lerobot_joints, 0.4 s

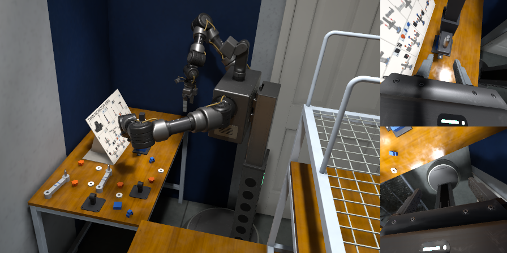R joints 134 7 -114 137 -46 19 -142, 330 -80 1083, 0 0 -100, 0 -100 0, 110. L joints 87 52 -104 105 -36 14 -115, 530 189 955, 12 -68 -72, -99 -16 -1, 48. Torso joints 764. Base. Camera -217 1678 2013, 25 -83 -50, -94 -33 7
{"right_j1.pos": 134.5, "right_j2.pos": 7.0, "right_j3.pos": -114.0, "right_j4.pos": 136.9, "right_j5.pos": -46.4, "right_j6.pos": 18.7, "right_j7.pos": -142.3, "right_grip.pos": 100, "left_j1.pos": 87.1, "left_j2.pos": 51.7, "left_j3.pos": -103.9, "left_j4.pos": 105.5, "left_j5.pos": -35.5, "left_j6.pos": 13.7, "left_j7.pos": -114.8, "left_grip.pos": 43, "t1.pos": 764.0, "forward.pos": 0.0, "left.pos": 0.0, "turn_left.pos": 0.0}

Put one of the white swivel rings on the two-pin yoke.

{"right_j1.pos": 134.4, "right_j2.pos": 6.9, "right_j3.pos": -114.0, "right_j4.pos": 136.8, "right_j5.pos": -46.4, "right_j6.pos": 18.7, "right_j7.pos": -142.4, "right_grip.pos": 100, "left_j1.pos": 97.2, "left_j2.pos": 57.4, "left_j3.pos": -112.1, "left_j4.pos": 104.4, "left_j5.pos": -51.8, "left_j6.pos": 13.9, "left_j7.pos": -122.8, "left_grip.pos": 43, "t1.pos": 764.2, "forward.pos": 0.0, "left.pos": 0.0, "turn_left.pos": 0.0}
